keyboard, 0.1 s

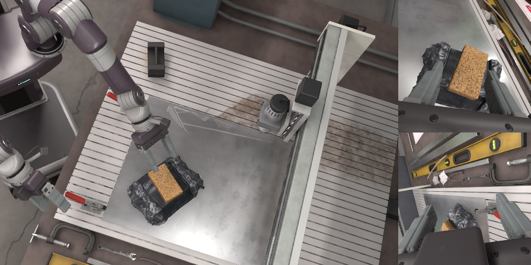R -249 1373 303, 58 66 -47, -68 72 17, 94. L 52 1417 461, 46 63 -62, -70 -17 -69, 64. Camera 1563, 11 93 36, 99 -11 0

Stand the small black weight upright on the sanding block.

L> a4 f3 w22 k4 q5 j2 x6
